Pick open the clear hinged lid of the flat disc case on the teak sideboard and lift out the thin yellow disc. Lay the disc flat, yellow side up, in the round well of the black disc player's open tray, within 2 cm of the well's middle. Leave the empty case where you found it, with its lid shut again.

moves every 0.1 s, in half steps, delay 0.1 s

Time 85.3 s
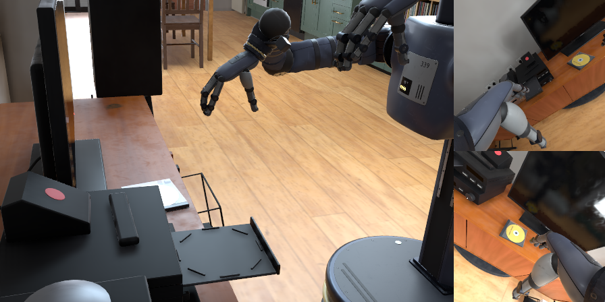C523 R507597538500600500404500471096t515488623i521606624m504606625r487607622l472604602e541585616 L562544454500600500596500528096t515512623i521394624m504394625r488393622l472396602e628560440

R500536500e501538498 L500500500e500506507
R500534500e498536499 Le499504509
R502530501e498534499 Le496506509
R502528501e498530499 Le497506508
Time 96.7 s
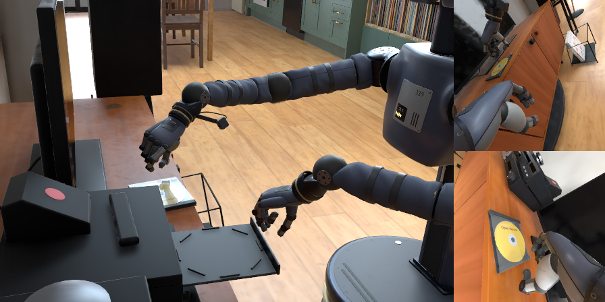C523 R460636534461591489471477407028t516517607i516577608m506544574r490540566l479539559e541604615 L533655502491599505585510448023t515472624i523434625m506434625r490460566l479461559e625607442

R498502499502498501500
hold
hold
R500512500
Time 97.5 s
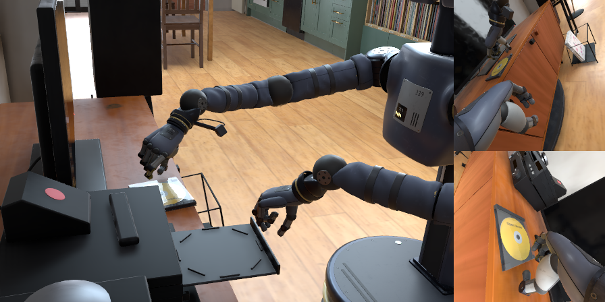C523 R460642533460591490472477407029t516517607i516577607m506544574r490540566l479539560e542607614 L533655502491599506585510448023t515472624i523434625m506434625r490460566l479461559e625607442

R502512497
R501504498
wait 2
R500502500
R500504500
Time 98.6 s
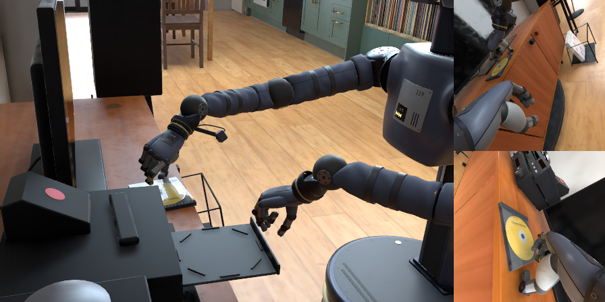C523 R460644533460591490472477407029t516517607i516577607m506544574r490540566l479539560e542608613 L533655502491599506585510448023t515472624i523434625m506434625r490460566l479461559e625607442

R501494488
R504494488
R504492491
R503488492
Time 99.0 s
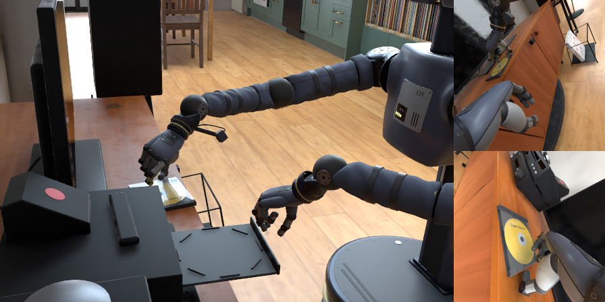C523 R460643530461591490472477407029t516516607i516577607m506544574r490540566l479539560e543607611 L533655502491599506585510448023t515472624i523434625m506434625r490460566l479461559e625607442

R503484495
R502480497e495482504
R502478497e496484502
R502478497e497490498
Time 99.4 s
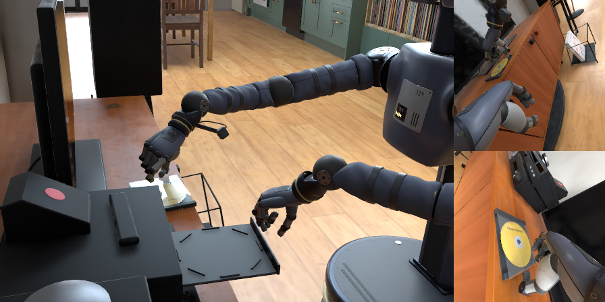C523 R461639529460591490472477407029t516516607i516577607m506544574r490540566l479539560e542604612 L533655502491599506585510448023t515472624i523434625m506434625r490460566l479461559e625607442

R503482495e498492499
R503484495
R502490497
hold
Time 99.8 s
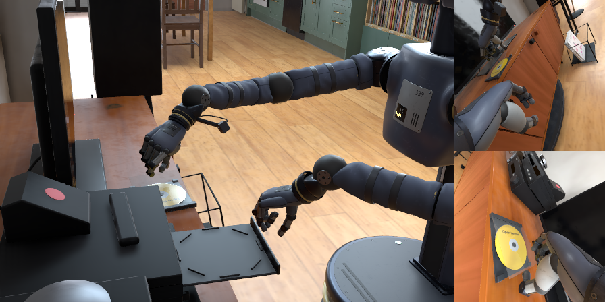C523 R461636528460591490472477407029t516516607i516577607m506544574r490540566l479539560e542603611 L533655502491599506585510448023t515472624i523434625m506434625r490460566l479461559e625607442

hold
hold
R498502506492498504500 L493490507505502506500
R497508510484496506500 L482478514510502514500
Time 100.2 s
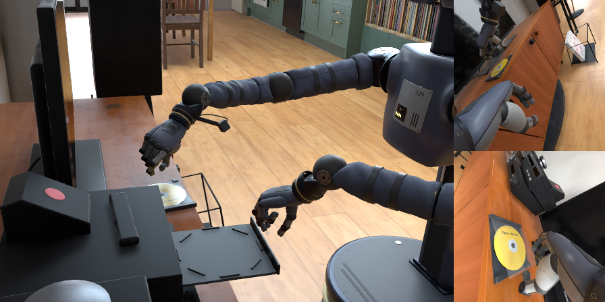C523 R461635528459590487473475407029t516516607i516577607m506544574r490540566l479539560e542604613 L532654502489599507584513448023t515472625i523434625m506434625r490460566l479461559e625608442

R500518514477492508500 L472466522514500522500
R503520510472490512500 L466456527519502528500
R506518499475492511500 L466450527521502532500e502504501
R509512487484494506500 L468448524521502532500e502506501
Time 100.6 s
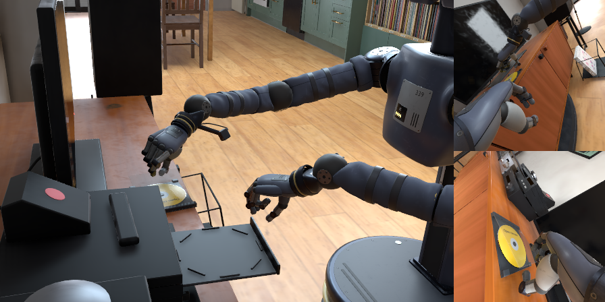C523 R462639529454583469481456412029t516516607i516577607m506544574r490540566l479539560e544614620 L525644508470593520579536450023t515472625i523434625m506434625r490460566l479461559e625609443

R511496478 L472444522522502531500
R511482474501502498500 L475442521522502531500
R512460477503502500500 L479438519521502532500
R511446478503500500500 L484438516522502531500
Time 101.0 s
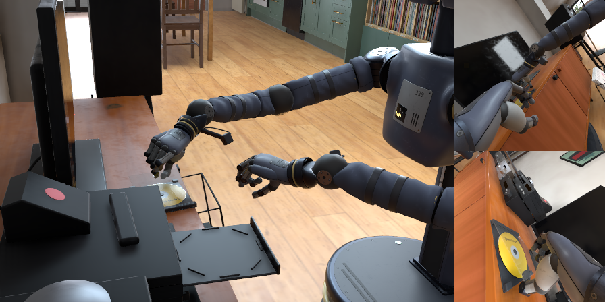C523 R464635524454582467482455413029t516516607i516577607m506544574r490540566l479539560e543613618 L518631513450579535566561457023t515472625i523434625m506434625r490460566l479461559e625612443

R511436474 L488436513522502531500
R517432466 L489438512521502532500e500508503
R519440460 L493440510521502530500e504542515
R521450456 L497442508520502527500e506582533
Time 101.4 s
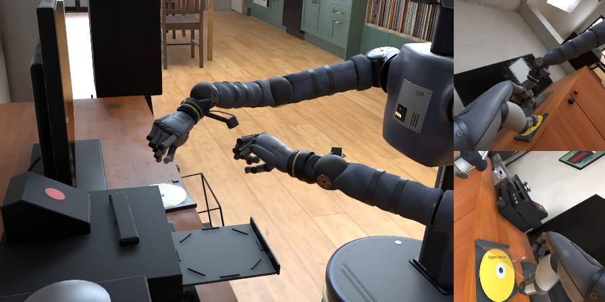C523 R467621517454583467482455412029t516516607i516577607m506544574r490540566l479539560e542605614 L515616517434558548549581468023t515472625i523434625m506434625r490460566l479461559e626616445

R521460456 L499456504517502527500e505616558
R520468455 L497472500518500530500e503638586
R510476475 L493512493518498530500
R498480503503502500500 L488562486515496528500
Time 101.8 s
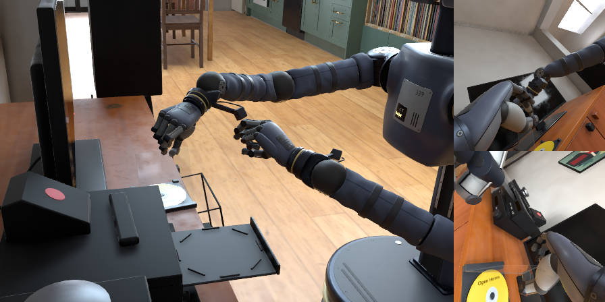C523 R471614508454583468482456412029t516516607i516577607m506544574r490540566l479539560e542600608 L514610517424536555530593480023t515472625i523434625m506434625r490460566l479461559e627644463

R479492539504502498500 L485594487515494528500
R467506567507502497500 L483604490513494529500
R458534569511504495500e496498526 L481606492512496528500e482540628
R458562549515506493500 L481604492512496528500e469514591
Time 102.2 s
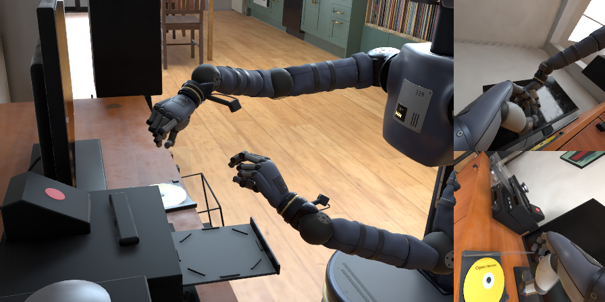C523 R465616520456585473479461410029t516516607i516577607m506544574r490540566l479539560e541599613 L510630513417513554510599491023t515472625i523434625m506434625r490460566l479461559e627663497

R461584531520508492500 L484588491511496525500e463500562
R462594522523508492500 L489566495509498519500e464492533
R466580520520508492500 L492538497505498511500
R475560514513506495500 L497514500
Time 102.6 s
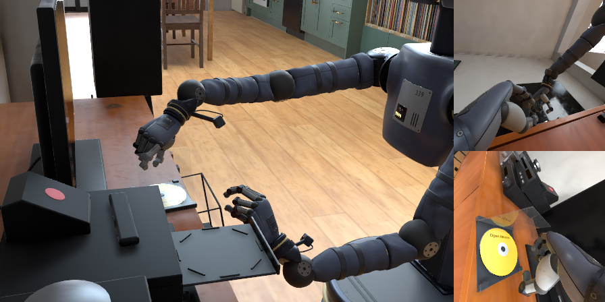C523 R456635527460591489471477407029t516516607i516577607m506544574r490540566l479539560e543600603 L508645511415496552495600499023t515472625i523434625m506434625r490460566l479461559e620662506

R486534510508504499500 L499502502
R495514504
R499502502
hold
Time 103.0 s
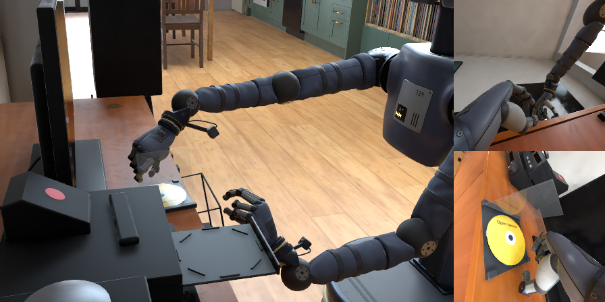C523 R455640528461592493470480407029t516516607i516577607m506544574r490540566l479539560e544599598 L507645512415496552495600499023t515472625i523434625m506434625r490460566l479461559e619662506

hold
R502506497
R504518491500502500500
R507522487
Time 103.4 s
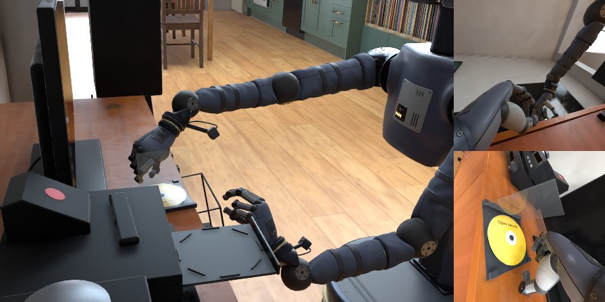C523 R455642527461592493469480407029t516516607i516577607m506544574r490540566l479539560e545600597 L507645512415496552495600499023t515472625i523434625m506434625r490460566l479461559e619662506

R507514487
R505504489
R505498489
R504494491
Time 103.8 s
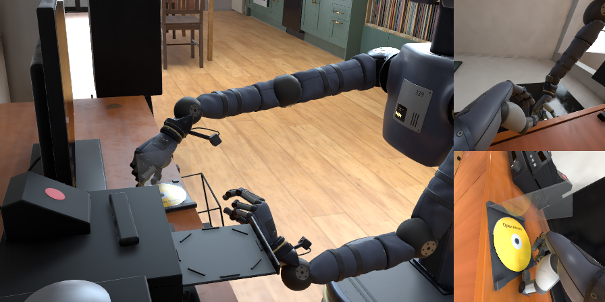C523 R456644525461592494469480407029t516516607i516577607m506544574r490540566l479539560e546600595 L507645512415496552495600499023t515472625i523434625m506434625r490460566l479461559e619662506

R505490493
R508488496
R510492500
R514496505e488504538
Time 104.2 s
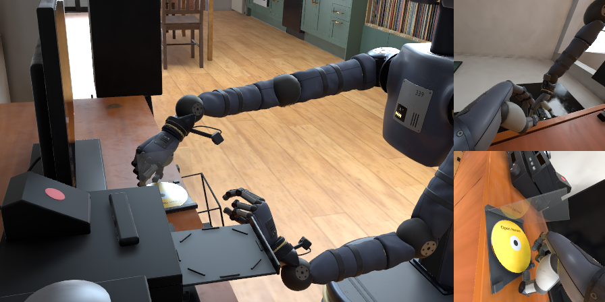C523 R458641524461592494469480407029t516516607i516577607m506544574r490540566l479539560e545601598 L507645512415496552495600499023t515472625i523434625m506434625r490460566l479461559e619662506

R520498507e486506547
R519502511
R510506514
R496502519
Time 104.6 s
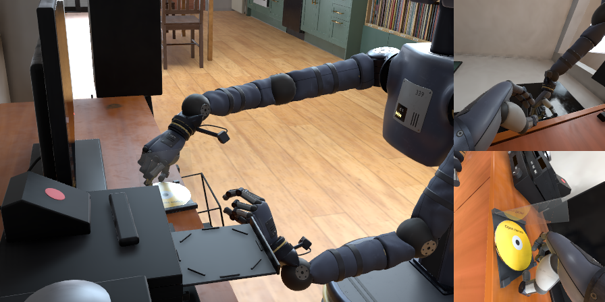C523 R461642526461592494469480407029t516516607i516577607m506544574r490540566l479539560e542603607 L507645512415496552495600499023t515472625i523434625m506434625r490460566l479461559e619662506

R485494524
R474476519
R465458504
R475464494
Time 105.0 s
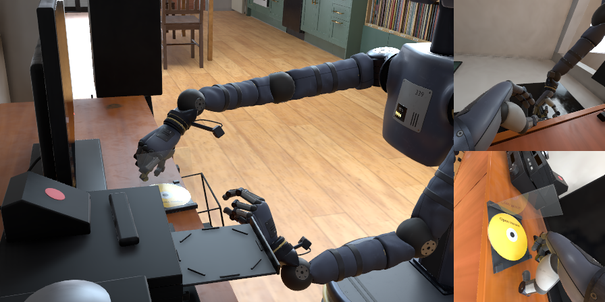C523 R456637530461592493469480407029t516516607i516577607m506544574r490540566l479539560e543599603 L507645512415497552495600499023t515472625i523434625m506434625r490460566l479461559e619662506

R492484494
R497496500
hold
hold
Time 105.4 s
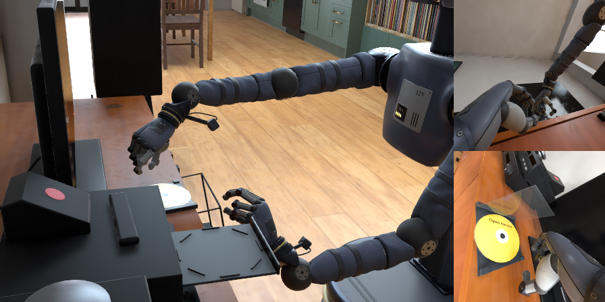C523 R454635529461592494469480407029t516516607i516577607m506544574r490540566l479539560e544596600 L507645512415497552495600499023t515472625i523434625m506434625r490460566l479461559e619662506

Rt506503502i500504502m500500501
Rt529517504i500521507m499501517r500499508l500500502
Rt547537496i502545502m497533547r498512538l499501519
Rt545555481i506551493m498587540r494557553l492525541
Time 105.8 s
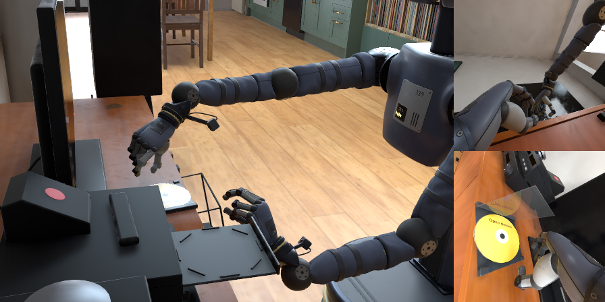C523 R454635529461592494469480407028t546532611i516602615m505548599r490539581l478538566e544596600 L507645512415496552495600499023t515472625i523434625m506434625r490460566l479461559e619662506

Rt521562468i508540484m499603505r493600522l482569532
Rt495551470i509519488m501573479r495588491l482580502
Rt486530481i506508493m501521488r499537486l489547490
R500500500t492511493i503501499m500500499r500508494
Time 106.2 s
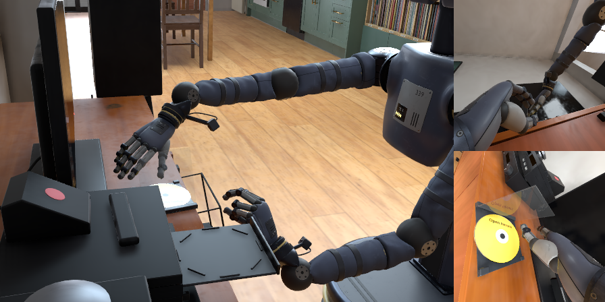C523 R454635529461592494469480407032t564599576i526642599m504650606r483638604l460616592e544596600 L507645512415496552495600499023t515472625i523434625m506434625r490460566l479461559e619662506

Rt494498505i502492508m500473516r501488509l499499500
Rt491489514i502480517m500421511r503442515l502479511
Rt482483517i502476518m501399471r506405485l512437503
Rt478483513m501427444r506421449l517426470
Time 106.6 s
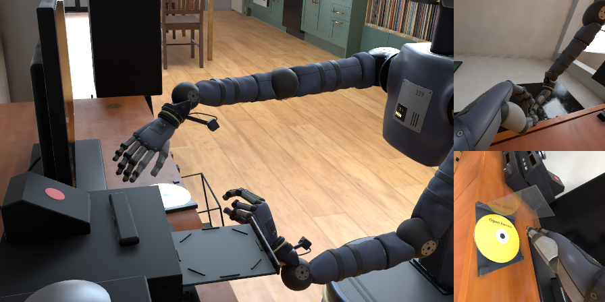C523 R454635529461592494469480407000t551590589i529624615m505565617r487573618l466586604e544596600 L507645512415496552495600499023t515472625i523434625m506434625r490460566l479461559e619662506

Rt482489505i500489506r503464442l512450455
Rt490495501i500492503l506487462
Rt498497501m500500493l503500487
Rt500497501i500497501m500501495r500500497l501501495
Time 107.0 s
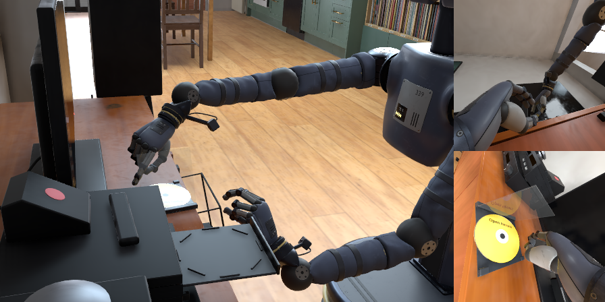C523 R454635529461592494469480407000t533580594i529611621m505539568r490537560l477537557e544596600 L507645512415496552495600499023t515472625i523434625m506434625r490460566l479461559e619662506

R504502498498506496500m500501496l501501497
R506506495491514491500m500501498l500500498
R507510493488522489500t499500500l500500499
R510510490485528487500
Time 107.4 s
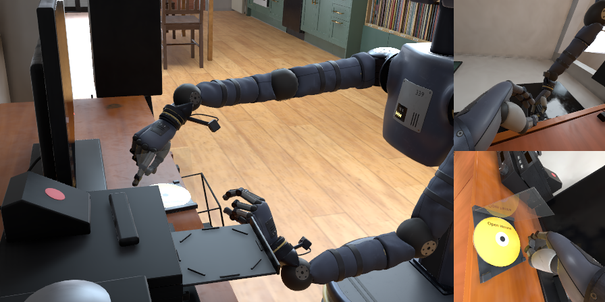C523 R456636528465593492458477412000t533578595i529610621m505540564r490537559l478537555e543598602 L507645512415496552495600499023t515472625i523434625m506434625r490460566l479461559e619662506

R513512489483530486500
R513514489483530486500
R513512489482530484500
R514512488482530484500
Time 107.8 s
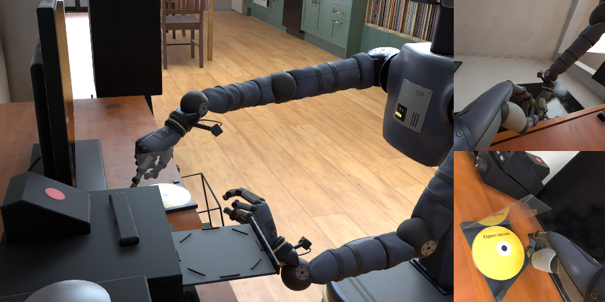C523 R459639525474596487437473427000t533578595i529610621m505540564r490537559l478537554e543601605 L507645512415496552495600499023t515472625i523434625m506434625r490460566l479461559e619662506

R511518488487526488500
R511524488490518490500
R514526490495510494500
R515522496e500508510
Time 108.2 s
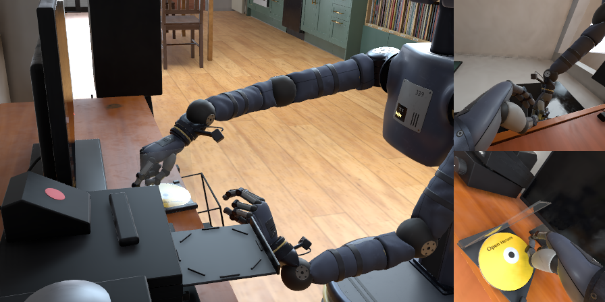C523 R462644522479596483425473440000t533578595i529610621m505540564r490537559l478537554e543604605 L507645512415496552495600499023t515472625i523434625m506434625r490460566l479461559e619662506

R518516503500500500500e496506522
R520506507
R521502508
R520498510
